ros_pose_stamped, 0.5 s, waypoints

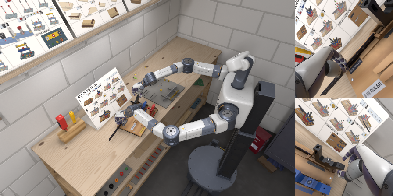R 732 31 110, 1 6 -100, 100 -9 0, 22, tips 15 21 124, 15 72 125, 6 44 74, -10 40 66, -21 39 60. L 755 280 50, 9 16 -98, -95 31 -4, 0, tips 15 -40 124, 21 -54 126, 4 -52 124, -12 -48 120, -27 -50 109. Base. Camera 216 1123 1253, 26 -67 -70, -93 -36 -1
right_pose: {position: {x: 0.7323, y: 0.0306, z: 0.1096}, orientation: {x: -0.739, y: -0.673, z: -0.021, w: 0.019}}
right_gripper: {position: 0.0218}
right_thumb: {thumb_x: 0.0150, thumb_y: 0.0212, thumb_z: 0.1243}
right_index: {index_x: 0.0152, index_y: 0.0724, index_z: 0.1253}
right_middle: {middle_x: 0.0064, middle_y: 0.0436, middle_z: 0.0741}
right_ring: {ring_x: -0.0097, ring_y: 0.0402, ring_z: 0.0663}
right_little: {little_x: -0.0213, little_y: 0.0389, little_z: 0.0598}
left_pose: {position: {x: 0.7551, y: 0.2801, z: 0.0502}, orientation: {x: -0.588, y: 0.803, z: 0.040, w: 0.085}}
left_gripper: {position: 0.0000}
left_thumb: {thumb_x: 0.0154, thumb_y: -0.0403, thumb_z: 0.1242}
left_index: {index_x: 0.0212, index_y: -0.0540, index_z: 0.1260}
left_middle: {middle_x: 0.0045, middle_y: -0.0517, middle_z: 0.1243}
left_ring: {ring_x: -0.0122, ring_y: -0.0482, ring_z: 0.1204}
left_little: {little_x: -0.0273, little_y: -0.0496, little_z: 0.1093}
base: {forward: 0.0000, left: 0.0000, turn_left: 0.000}

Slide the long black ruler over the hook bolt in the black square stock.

right_pose: {position: {x: 0.7317, y: 0.0301, z: 0.0916}, orientation: {x: -0.740, y: -0.672, z: -0.022, w: 0.019}}
right_gripper: {position: 0.0219}
right_thumb: {thumb_x: 0.0152, thumb_y: 0.0211, thumb_z: 0.1243}
right_index: {index_x: 0.0152, index_y: 0.0725, index_z: 0.1253}
right_middle: {middle_x: 0.0063, middle_y: 0.0436, middle_z: 0.0748}
right_ring: {ring_x: -0.0097, ring_y: 0.0402, ring_z: 0.0664}
right_little: {little_x: -0.0211, little_y: 0.0389, little_z: 0.0599}
left_pose: {position: {x: 0.7546, y: 0.2802, z: 0.0505}, orientation: {x: -0.587, y: 0.804, z: 0.040, w: 0.086}}
left_thumb: {thumb_x: 0.0149, thumb_y: -0.0514, thumb_z: 0.1202}
left_index: {index_x: 0.0201, index_y: -0.0434, index_z: 0.1221}
left_middle: {middle_x: 0.0037, middle_y: -0.0505, middle_z: 0.1237}
left_ring: {ring_x: -0.0121, ring_y: -0.0481, ring_z: 0.1204}
left_little: {little_x: -0.0271, little_y: -0.0505, little_z: 0.1093}
